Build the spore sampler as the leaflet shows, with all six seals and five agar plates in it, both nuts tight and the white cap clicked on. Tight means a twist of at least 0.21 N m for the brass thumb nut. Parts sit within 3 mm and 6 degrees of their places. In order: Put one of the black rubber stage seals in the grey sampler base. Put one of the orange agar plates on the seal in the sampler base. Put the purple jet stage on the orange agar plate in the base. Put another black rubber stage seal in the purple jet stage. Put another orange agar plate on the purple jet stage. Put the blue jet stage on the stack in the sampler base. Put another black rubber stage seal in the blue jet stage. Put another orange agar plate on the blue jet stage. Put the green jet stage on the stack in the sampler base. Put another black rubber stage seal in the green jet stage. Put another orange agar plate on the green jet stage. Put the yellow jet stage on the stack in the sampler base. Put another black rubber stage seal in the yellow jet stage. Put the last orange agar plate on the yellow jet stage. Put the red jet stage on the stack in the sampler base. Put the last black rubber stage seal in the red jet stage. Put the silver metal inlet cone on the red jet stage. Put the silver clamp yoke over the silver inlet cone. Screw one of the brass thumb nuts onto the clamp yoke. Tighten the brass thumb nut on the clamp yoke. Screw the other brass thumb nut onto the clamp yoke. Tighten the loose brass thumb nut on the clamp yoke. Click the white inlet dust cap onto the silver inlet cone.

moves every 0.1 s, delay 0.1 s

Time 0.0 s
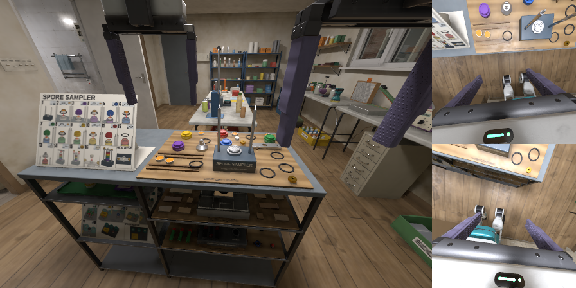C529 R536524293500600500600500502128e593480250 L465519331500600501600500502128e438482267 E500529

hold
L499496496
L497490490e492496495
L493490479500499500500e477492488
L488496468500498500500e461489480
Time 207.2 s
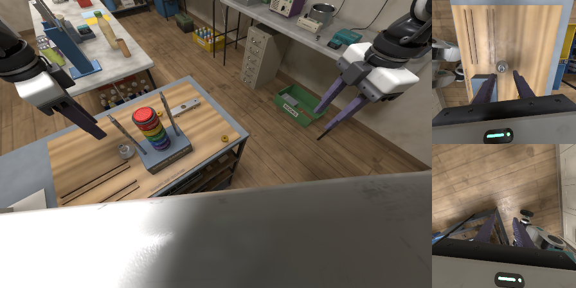C560 R575583318500600500520500402051e627520265 L412585307499600500427500569063e367513247 E494560

L503537502500491500500
L503528502500494500500
L501518501
L500508500
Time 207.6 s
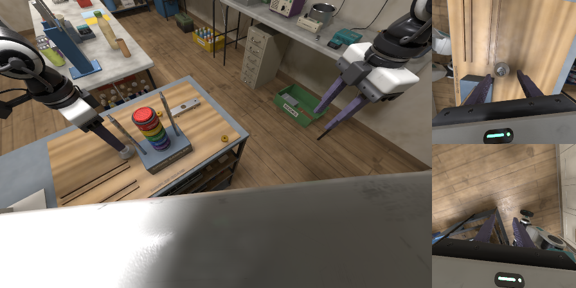C560 R575583318500600500520500402051e627520265 L413598307499600499420500560074e367516250 E494560

hold
hold
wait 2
L503509499
L506520497
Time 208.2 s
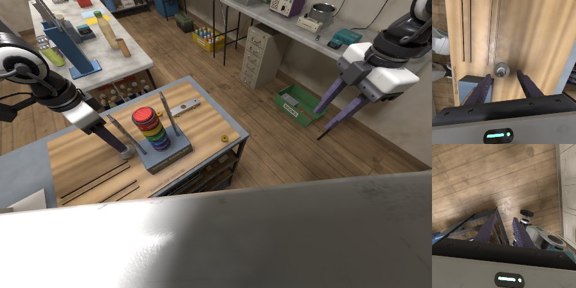C560 R575583318500600500520500402051e627520265 L413601307500600500420500560074e367517251 E494560

L505529497
L503533498
L501526499
L500516500
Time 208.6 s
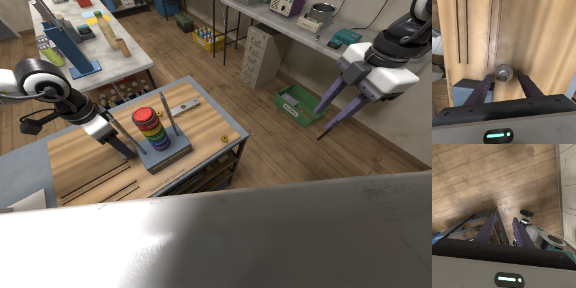C560 R575583318500600500520500402051e627520265 L415610306499600499420500560074e368521254 E494560

L500507500
L500502500
hold
L500500500500500500478
hold
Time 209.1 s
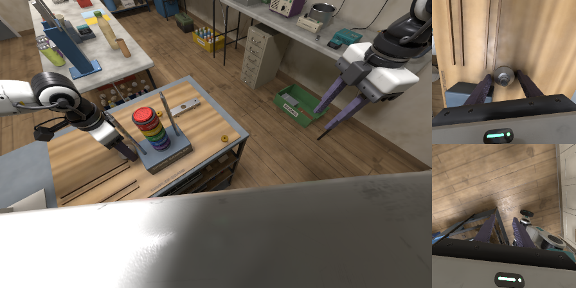C560 R575583318500600500520500402051e627520265 L415617306500600500420500560074e368522255 E494560

hold
hold
hold
hold
hold
L500500500500500500493
L500500500500500500504
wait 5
L499490501e499493497
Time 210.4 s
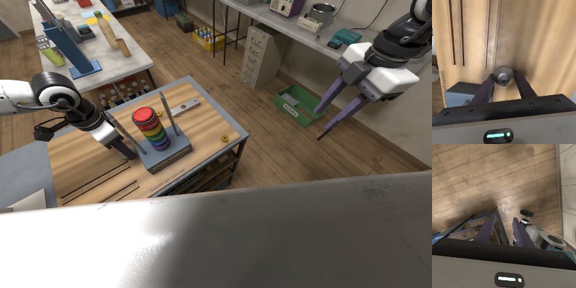C560 R575583318500600500520500402051e627520265 L415617306500600500420500560057e368522255 E494560

L498479502500502500500
L497467503500505500500
L496458504500506500500
L498452505500507500500
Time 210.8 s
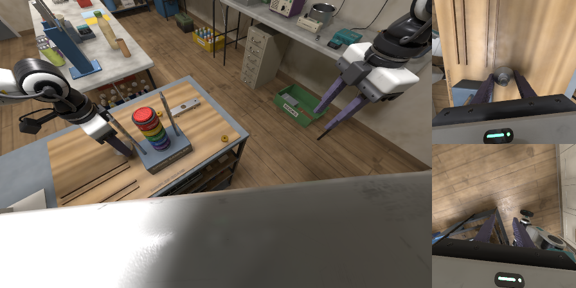C560 R575583318500600500520500402051e627520265 L415608307500600500422500563057e367519252 E494560

L501451506500508500500e503483498
L506451506500508500500e506480502
L511452506499508500500
L515454505499507501500
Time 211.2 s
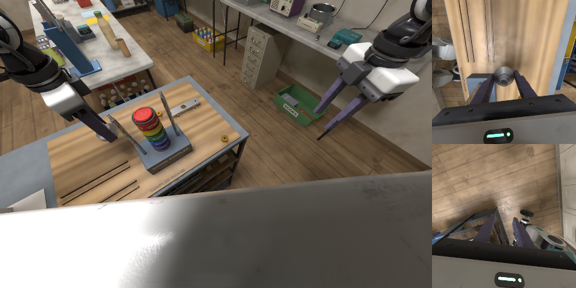C560 R575583318500600500520500402051e627520265 L415589309500600501429500570057e368512250 E494560

L519455505500507501500
L523455504500507500500
L525457502500507500500e517477512
L529460500500507500500e519476511
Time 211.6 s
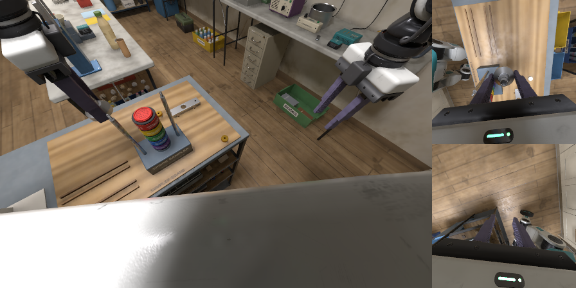C560 R575583318500600500520500402051e627520265 L423566312500600500438500579057e374504256 E494560

L533464497500507500500e520478512
L538472495500508500500e522481514
L540482493500508500500e522483514
L535494493500506499500e518489512
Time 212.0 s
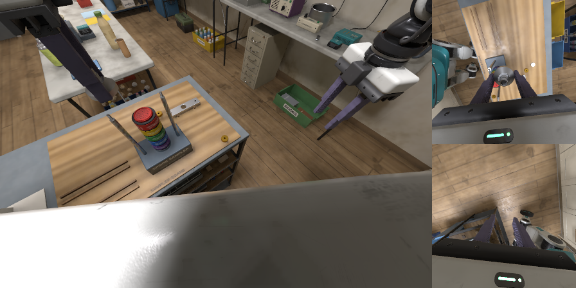C560 R575583318500600500520500402051e627520265 L438550311499600500448499585057e383494261 E494560

L527504494500505499500
L516512496
L506514499
L501509500
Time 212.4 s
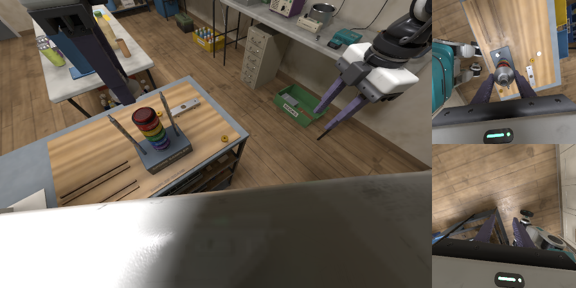C560 R575583318500600500520500402051e627520265 L450550308499600501455499589057e389491266 E494560

hold
hold
hold
hold
L500508500
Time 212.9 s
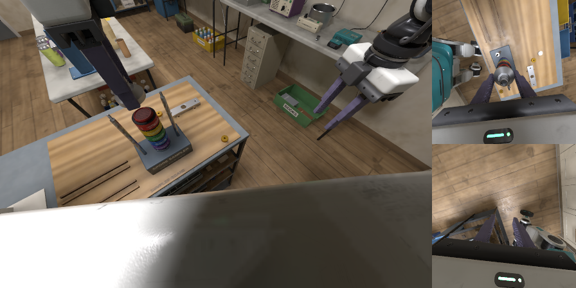C560 R575583318500600500520500402051e627520265 L451553308500600500454500589057e388492266 E494560

L500516500
L500521500
L501523500
L501519499
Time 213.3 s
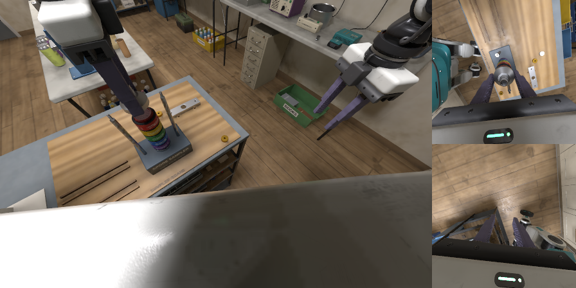C560 R575583318500600500520500402051e627520265 L451559308500600500454499589057e388494267 E494560

L500513500
L500509500
L500507500500501500513
L500504500
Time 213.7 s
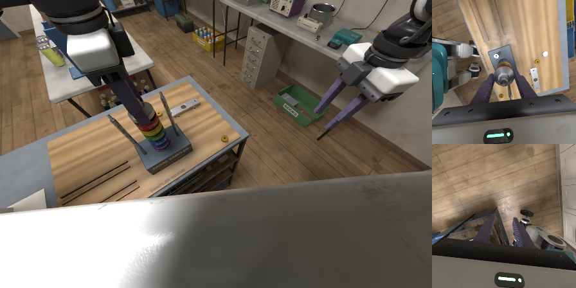C560 R575583318500600500520500402051e627520265 L451566308500600500454500589057e387497269 E494560

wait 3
L500500500
hold
hold
L500490500e502493497
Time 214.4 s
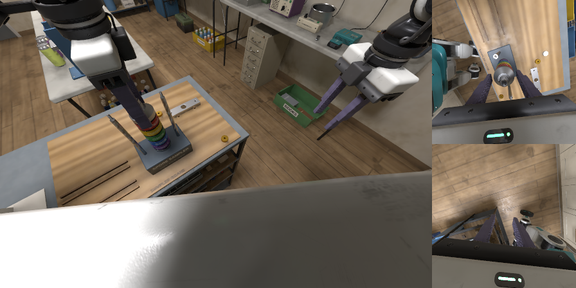C560 R575583318500600500520500402051e627520265 L451567308500600500455500589070e387497269 E494560

L500478501
L501469503500499500500
L502465507
L503472516500498500500
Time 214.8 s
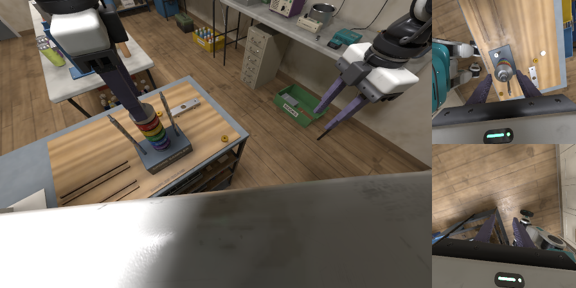C560 R575583318500600500520500402051e627520265 L451559309500600500455500589070e388494268 E494560

L505483526500497500484
L505497537500497500500
L505508545500496500500e524503521
L504519545500495500500
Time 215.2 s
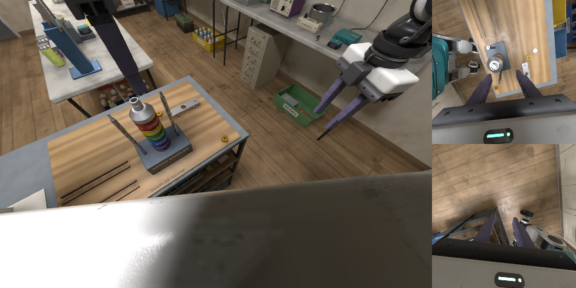C560 R575583318500600500520500402051e627520265 L453550320500600500451500587070e395492272 E494560

L504528543501495500500
L505536539502496500500
L506540535502497500500
L507542531501497501500
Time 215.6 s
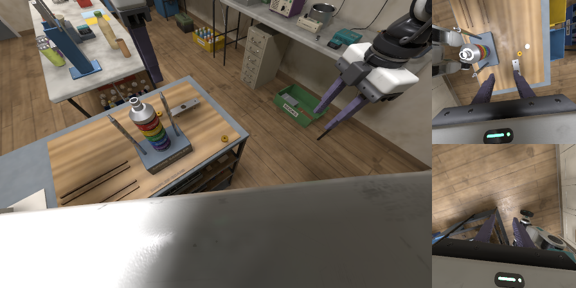C560 R575583318500600500520500402051e627520265 L455562339500600499445501584054e405498282 E494560

L508544529501497500500
L508545528501498500500
L507545526501498500500
L507545523501498500500
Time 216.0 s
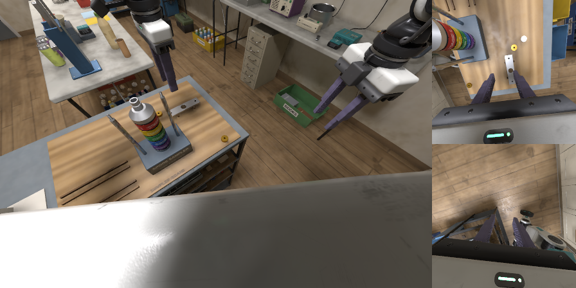C560 R575583318500600500520500402051e627520265 L458581352500600499442501581054e414509291 E494560

L506542519
L503533512502499500500
L501522505
L500511501
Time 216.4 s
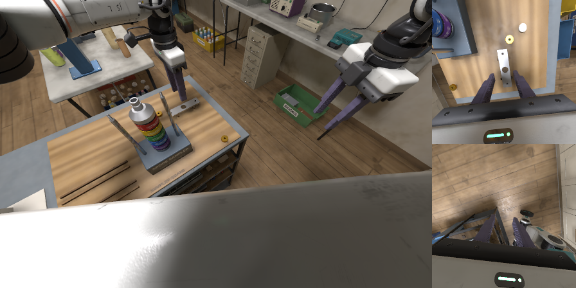C560 R575583318500600500520500402051e627520265 L460598359500600499440501580054e422520296 E494560

hold
hold
hold
hold
L500509501
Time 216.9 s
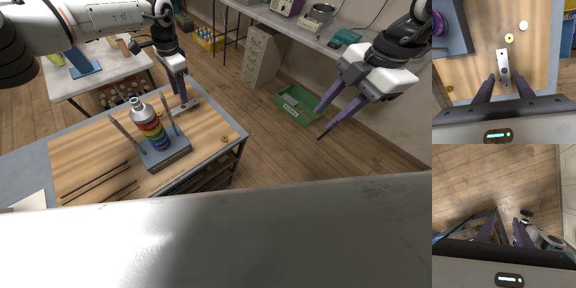C560 R575583318500600500520500402051e627520265 L460601360500600500440500580054e422521296 E494560

L501519501
L501527501
L500529502
L500523501
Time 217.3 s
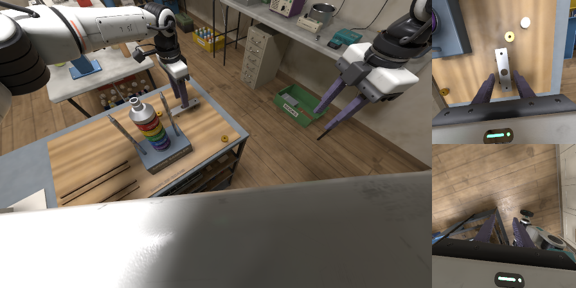C560 R575583318500600500520500402051e627520265 L460608360500600500440500580054e423525296 E494560

L500514501
L500507500
hold
hold
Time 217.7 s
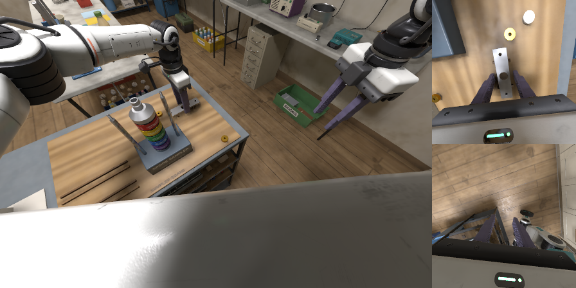C560 R575583318500600500520500402051e627520265 L460615361500600500440500580054e424530297 E494560

L500499500500500500476
hold
hold
hold
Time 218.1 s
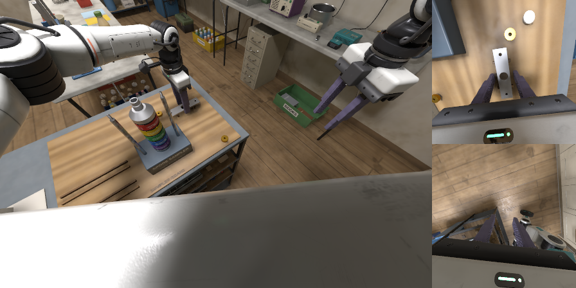C560 R575583318500600500520500402051e627520265 L460615361500600500440500580054e424530297 E494560

hold
hold
hold
hold
L500490499500500500492e499489499
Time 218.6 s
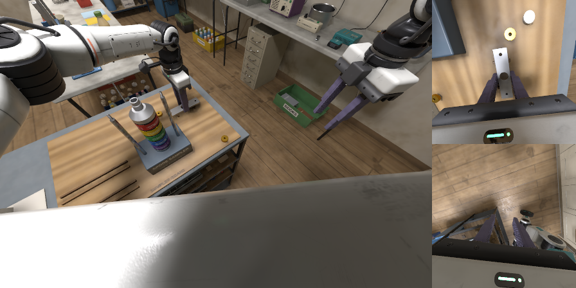C560 R575583318500600500520500402051e627520265 L460615360500600500440500580036e424530297 E494560

L499478496e493483498
L497465490e484476495
L497457482e479470492
L496453477e477467489
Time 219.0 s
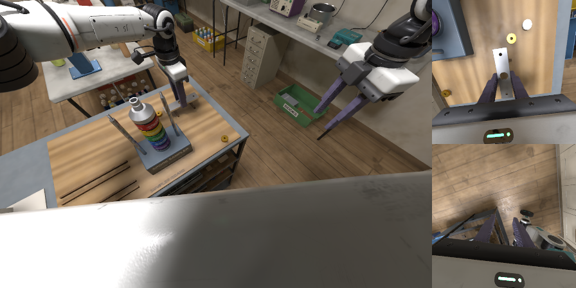C560 R575583318500600500520500402051e627520265 L460604357500600501440499580036e421523296 E494560

L495453475
L495453474
L495454473
L495454472
